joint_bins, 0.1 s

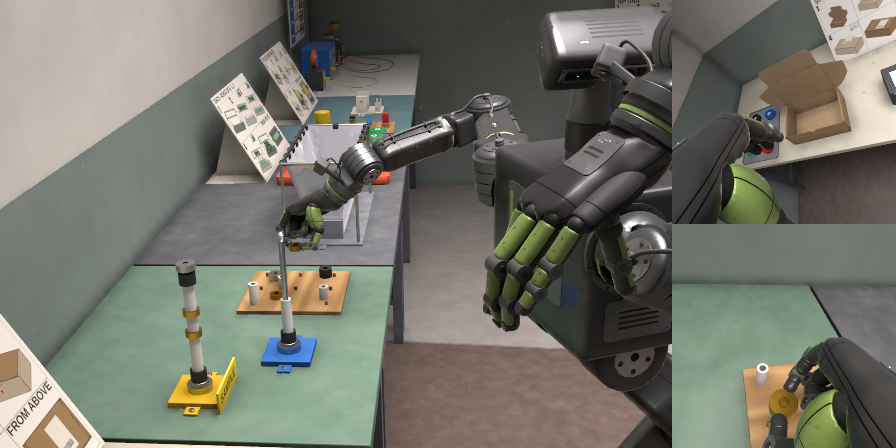R joints 81 115 -91 127 55 -48 89, 350 -502 130, 35 26 -90, 59 -81 -1, 12, tips 18 27 107, 17 64 108, 7 44 64, -10 41 57, -22 41 52. L joints 26 116 14 93 115 -90 9, 326 461 457, 0 0 -100, -100 0 0, 96, tips 15 12 123, 21 -106 124, 4 -106 125, -13 -107 122, -28 -104 102. Torso joints 353. Base. Camera 657 1010 757, -24 -91 -35, -96 27 -5

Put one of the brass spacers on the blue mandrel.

128 126 144 127 151 121 107 0 128 128 128 128 128 128 128 128 128 128 128 128 128 128 128 128 128 128 128 128 128 128 255 128 128 128 128 128 128 128 128 128 128 128 128 128 128 128 128 128 128 128
